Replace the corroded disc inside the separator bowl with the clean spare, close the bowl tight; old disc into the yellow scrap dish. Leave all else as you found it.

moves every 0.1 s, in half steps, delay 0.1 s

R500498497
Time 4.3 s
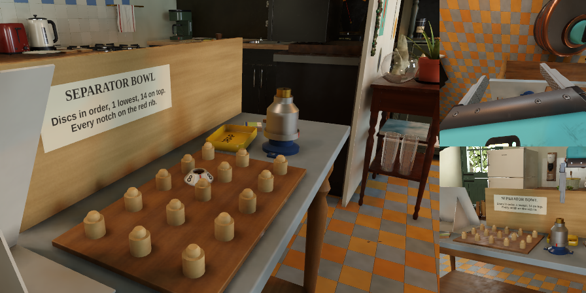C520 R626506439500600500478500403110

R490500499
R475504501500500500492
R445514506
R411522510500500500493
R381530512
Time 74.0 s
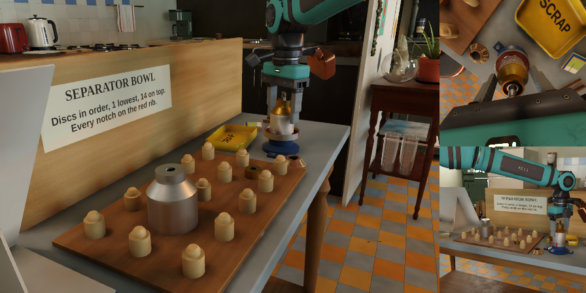C520 R535556450500600500447500585070

R472434454501470501500
R457452426500450500500
R441472403500434500500
R430488387500422500500
R426494380500418500497
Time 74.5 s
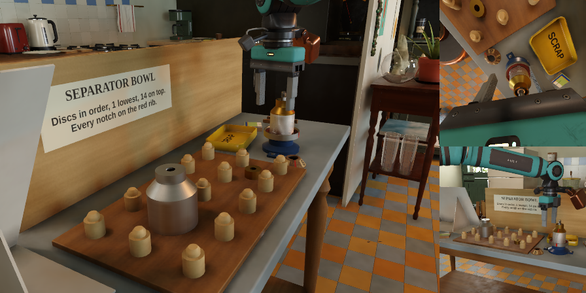C520 R525546435500600501420500560070

R424498376499416501500
R423498378499416501500
R423498378499416501500
R423498378499416501500
R424500376499416501500
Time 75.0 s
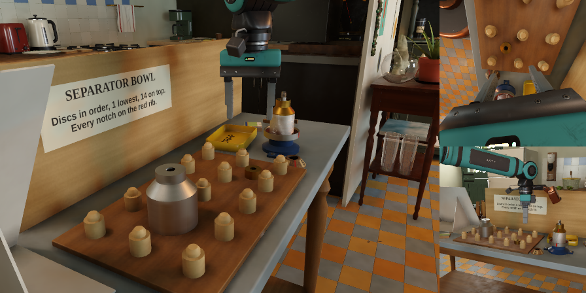C520 R511546412501600501400501509067

R424500376499416501500
R424500376499416501500
R423498378499416501500
R423498378499416501500
R424498379499416501497
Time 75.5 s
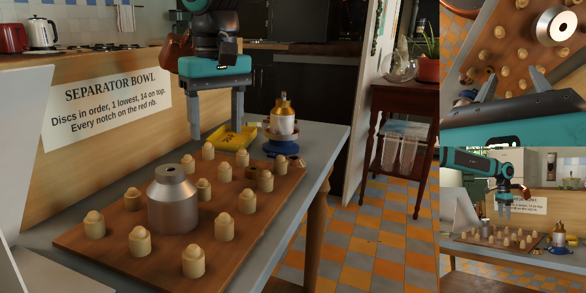C520 R493546385501600501417501445067

R426498383499420501500
R436498399499430501500
R453500422499448501500
R470500450499466501500
hold
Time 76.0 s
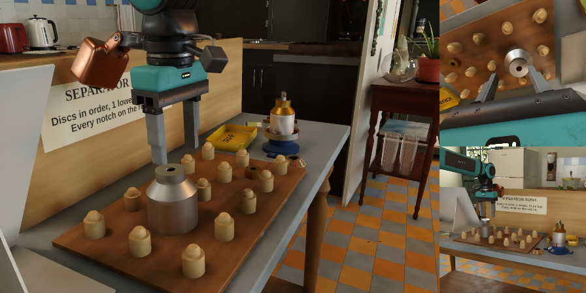C520 R481546366501600501449501414064

R495498490
R500498497
hold
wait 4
R501498501
hold
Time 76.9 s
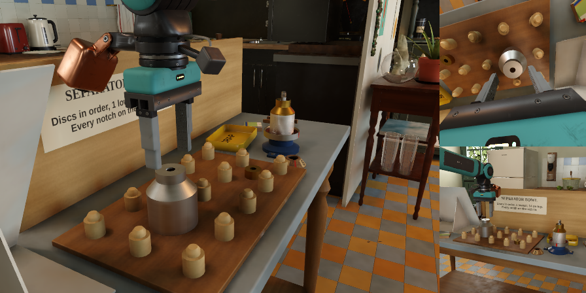C520 R479546364500600500453500412064

hold
hold
R501504499
R501512499
R503526497
R503534497
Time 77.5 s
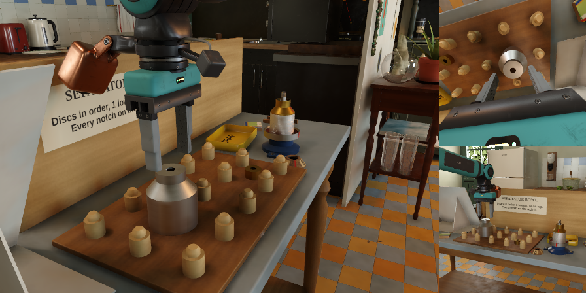C520 R479548365500600500453500412064

R501534499
R501526499
R501514499
hold
hold
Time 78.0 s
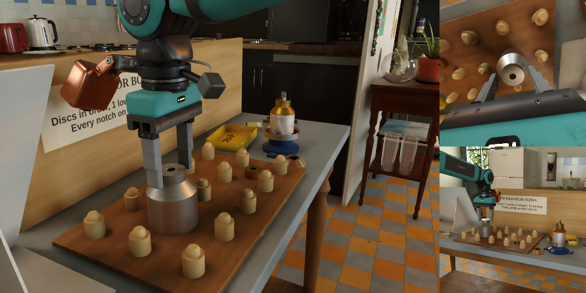C520 R479554364500600500453500412064

R501498499500500500460
R501498499500500500460
R501498499500500500460
R501498499500500500460
R501496499500500500490
R501490499500500500490
R501478499500500500490
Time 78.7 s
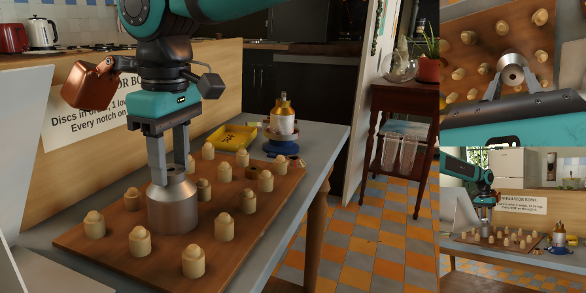C520 R479554364500600500453500412044

R503446500
R503416503
R512396514
R522396532
R541414561
